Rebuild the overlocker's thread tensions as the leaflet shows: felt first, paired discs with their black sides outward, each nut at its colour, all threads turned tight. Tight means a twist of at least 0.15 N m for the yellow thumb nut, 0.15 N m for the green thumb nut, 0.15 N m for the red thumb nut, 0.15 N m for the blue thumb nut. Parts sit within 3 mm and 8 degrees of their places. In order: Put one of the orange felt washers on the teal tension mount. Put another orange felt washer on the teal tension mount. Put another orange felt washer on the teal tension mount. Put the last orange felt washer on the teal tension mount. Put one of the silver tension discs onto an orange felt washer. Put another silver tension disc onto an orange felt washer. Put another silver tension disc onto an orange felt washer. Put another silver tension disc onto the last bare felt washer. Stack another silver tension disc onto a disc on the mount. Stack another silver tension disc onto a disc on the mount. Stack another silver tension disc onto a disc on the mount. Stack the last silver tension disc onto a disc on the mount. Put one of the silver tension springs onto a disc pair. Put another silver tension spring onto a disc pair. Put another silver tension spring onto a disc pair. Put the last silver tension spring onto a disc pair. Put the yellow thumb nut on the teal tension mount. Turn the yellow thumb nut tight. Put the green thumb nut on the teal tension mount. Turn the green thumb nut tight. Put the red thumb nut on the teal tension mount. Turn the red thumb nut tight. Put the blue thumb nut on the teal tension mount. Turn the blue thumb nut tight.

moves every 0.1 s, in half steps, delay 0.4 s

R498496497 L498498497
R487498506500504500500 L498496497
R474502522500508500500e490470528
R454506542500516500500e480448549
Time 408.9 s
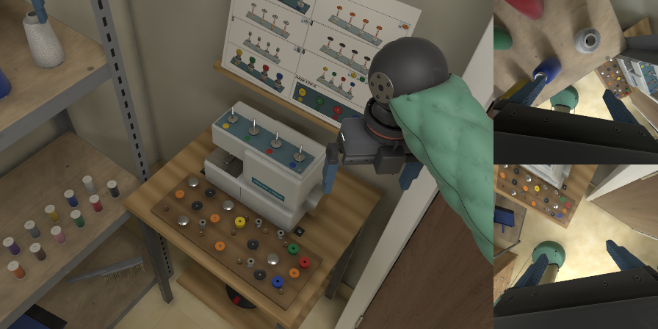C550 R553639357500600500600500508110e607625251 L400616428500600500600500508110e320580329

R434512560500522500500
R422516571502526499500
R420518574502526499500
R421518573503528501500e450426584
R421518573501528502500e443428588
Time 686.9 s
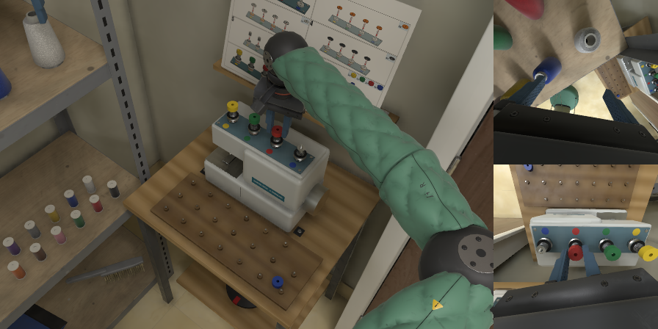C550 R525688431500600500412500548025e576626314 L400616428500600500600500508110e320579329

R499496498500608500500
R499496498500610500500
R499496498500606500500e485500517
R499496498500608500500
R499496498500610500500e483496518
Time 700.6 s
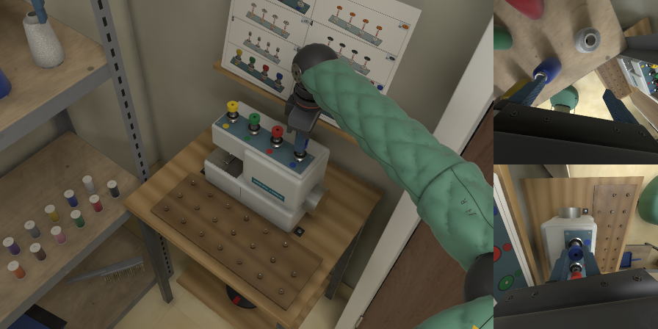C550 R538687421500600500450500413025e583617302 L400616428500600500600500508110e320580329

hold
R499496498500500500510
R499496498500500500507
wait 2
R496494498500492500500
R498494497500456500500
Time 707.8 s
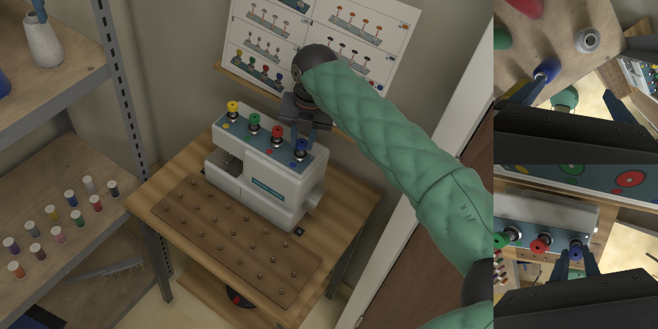C550 R538688421500600500595500469025e584621302 L400616428500600500600500508110e320580329

R499496498500610500500
R499496498502608499500e487492516
R499496498502610499500
R499496498500608500500e487494516
R499496498500608500500
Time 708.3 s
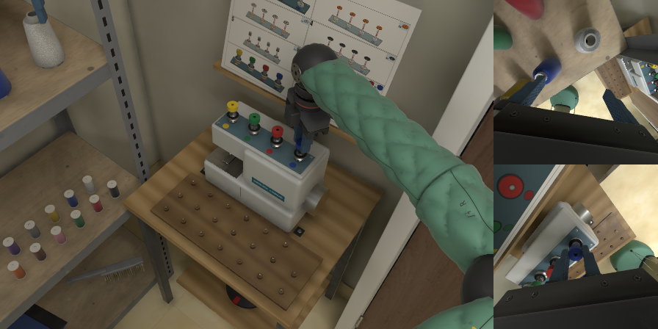C550 R538688421500600499527499404025e584619302 L400616428500600500600500508110e320580329

R499494498500600500500e487494516
R499494498500566500500
hold
hold
hold
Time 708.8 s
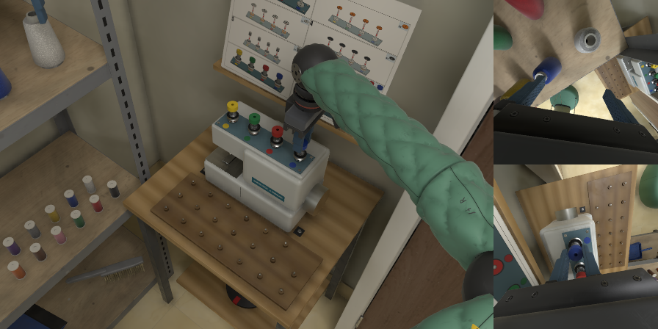C550 R538688421500600500435500424025e583617302 L400616428500600500600500508110e320580329

R499494498500500500510
R499494498500500500508
hold
hold
R498496497502476499500
R498496497502434499500e489506517
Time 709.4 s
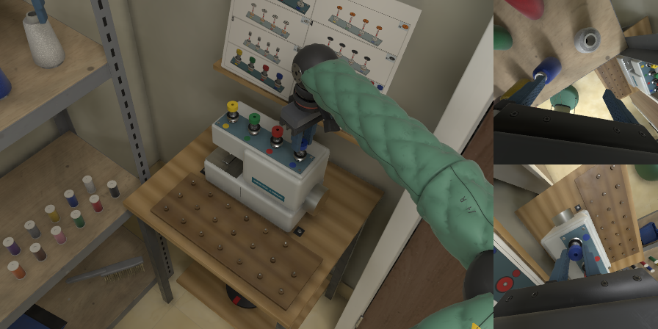C550 R538688421500600500421499438025e583616302 L400616428500600500600500508110e320579329

R499496496500402500500
R498496497499392498500
R498498497500392500500e489510519
R496496498500390500500
R499494498502392499500
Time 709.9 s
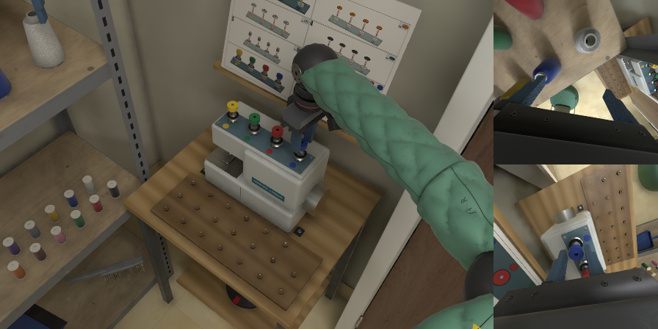C550 R538688421500600500436500424033e583617302 L400616428500600500600500508110e320579329

R498496497502392499500e490514518
R498496497500392500500
R498496497500392500500e489508519
R499498498500392500500
R499494498500392500500e489510519
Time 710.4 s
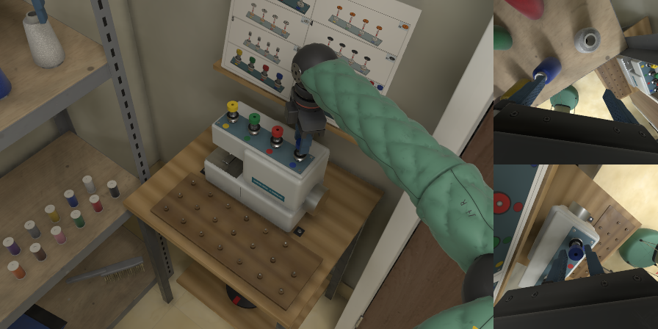C550 R538688421500600500527500404033e584619302 L400616428500600500600500508110e320579329

R498496497500390500500
R498496497502390499500e489506517
R499496498502392499500
R499494498502390499500
R498496497500392500500e489510519
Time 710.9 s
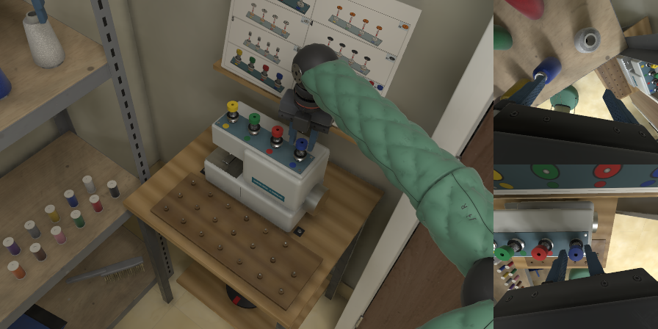C550 R538688421500600500595500468033e584621302 L400616428500600500600500508110e320579329

R498496497499390498500
R499494498500392500500
R499496498500392500500e489510517
R499498496500392500500
R498494497502392499500e489504517
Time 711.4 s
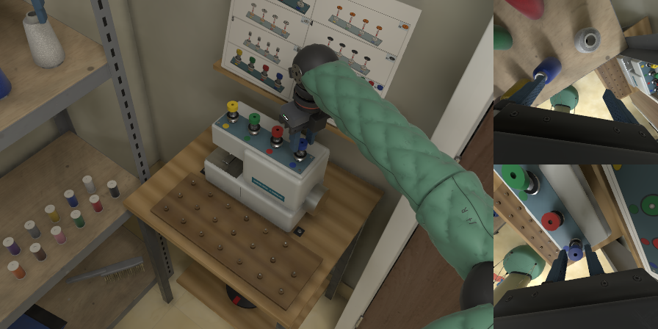C550 R538688421500600500579500561033e585623302 L400616428500600500600500508110e320579329

R498498497502392499500
R497494499502392499500e489506517
R498496497500392500500
R499496498500392500500e489508517
R499498498500392500500
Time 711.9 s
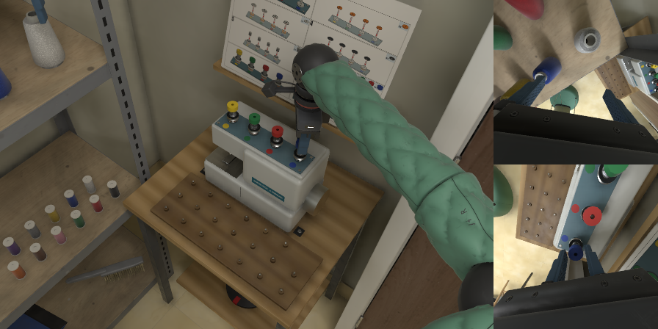C550 R538688421500600500494500600033e585624302 L400616428500600500600500508110e320579329

R498496497502392499500e489506517
R498496497500390500500
R498494497500392500500
R498496497500414500500e489508517
R499496498500454500500
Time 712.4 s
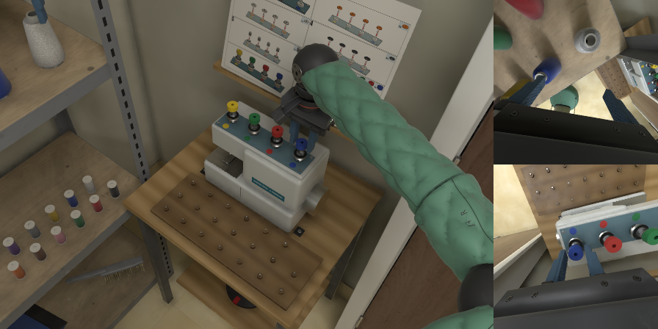C550 R538688421500600500414500551033e585626302 L400616428500600500600500508110e320579329

hold
hold
hold
R499496496502500499493
hold
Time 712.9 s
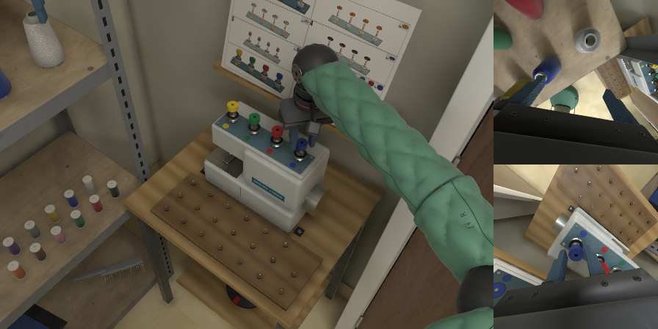C550 R538688421500600499403500476033e585627303 L400616428500600500600500508110e320579329

hold
R499496498500502500492
hold
hold
R499496498500522500500
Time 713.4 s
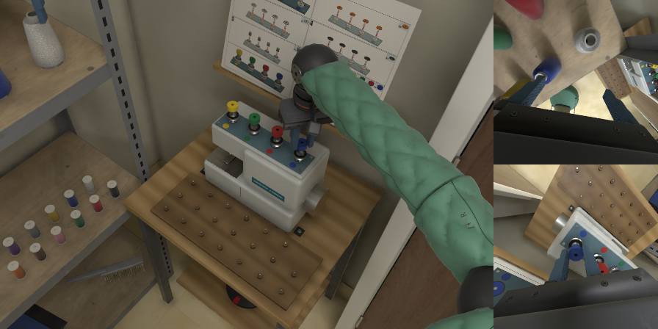C550 R538688421500600500403500475026e585627302 L400616428500600500600500508110e320579329

R499496498500564500500e488500518
R499496498500596500500
R499496498500610500500e488498515
R499496498500612500500
R499496498500608500500e488496515
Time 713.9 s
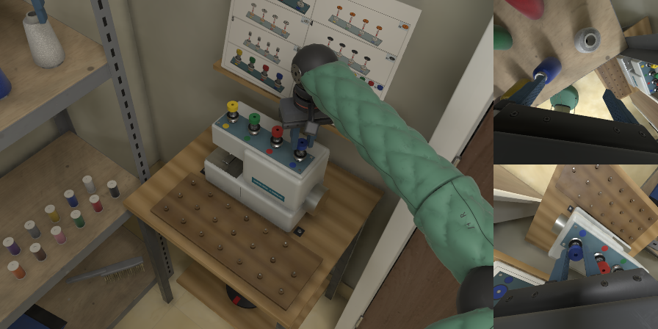C550 R538688421500600500401500487025e585627302 L400616428500600500600500508110e320579329

R499496498501612502500
R499496498500612500500e488496515
R499496498500610500500
R499496498500612500500e488498515
R499496498500610500500
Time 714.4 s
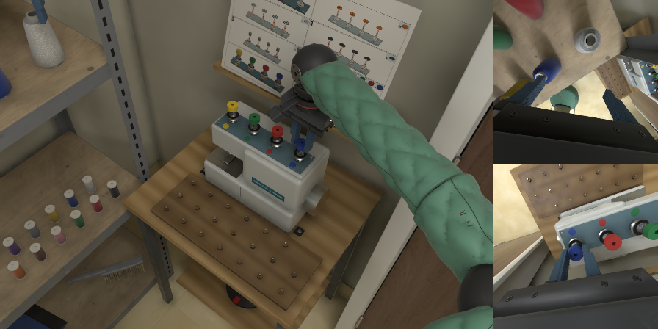C550 R538688421500600500432500573025e585625302 L400616428500600500600500508110e320580329

R501496497500608500500e488496515
R501496497500608500500
R499496498500608500500e487492516
R499496498500608500500
R499496498500608500500
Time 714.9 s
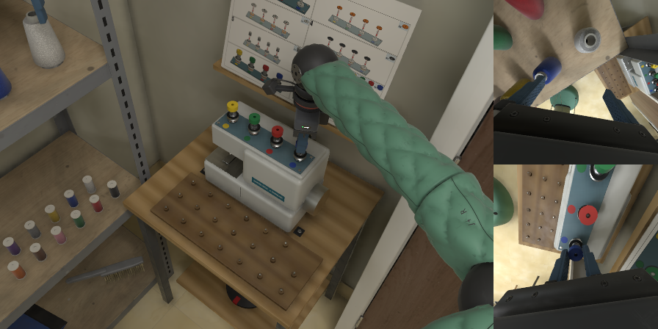C550 R538688421500600500524500597025e585624302 L400616428500600500600500508110e320579329

R499496498500610500500e488498515
R501496497500608500500
R499496498500610500500e487494516
R499496498500608500500
R499496498500608500500e487494516
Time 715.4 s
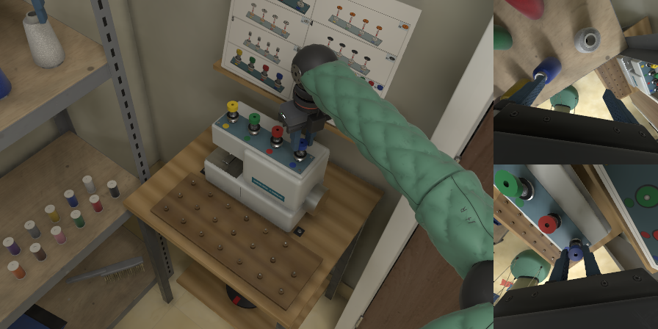C550 R538688421500600500594500535025e584623302 L400616428500600500600500508110e320580329

R499496498500610500500
R499496498500612500500e487494516
R499496498501608502500
R499496498501610502500e486494519
R499496498500610500500
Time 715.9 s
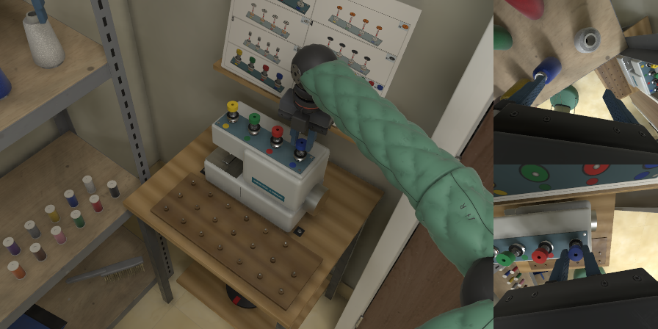C550 R538688421501600500582500442025e584621302 L400616428500600500600500508110e320580329

R499496498500608500500e487494516
R499496498500608500500
R499496498500608500500e487494516
R499496498500608500500
R499496498500586500500
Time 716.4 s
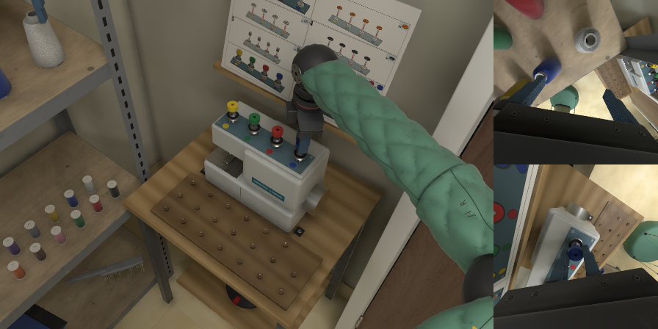C550 R538688421500600500508500400025e584619302 L400616428500600500600500508110e320579329

R499496498500546500500
hold
hold
hold
R499494498500498500510
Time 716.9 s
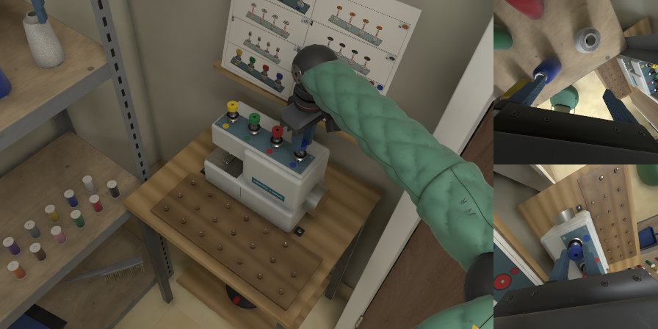C550 R538688421500600500423500437025e583617302 L400616428500600500600500508110e320580329

R499494498500498500507
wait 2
R498496497500476500500e486498519
R498496497500434500500
R496496498500404500500
R498496497500392500500e490514518
